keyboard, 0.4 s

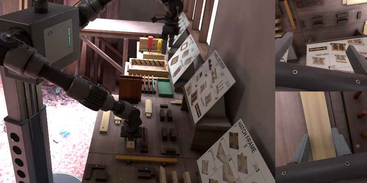R 33 995 1248, 0 87 49, 100 0 0, 41. L 182 487 1336, -2 100 -1, 38 1 93, 108. Base. Camera 1015, 3 49 87, 100 -7 0

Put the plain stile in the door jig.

R> d1 r73 s11 i1 l3 x10 L> a42 f62 s43 k9 e26 j18 x68
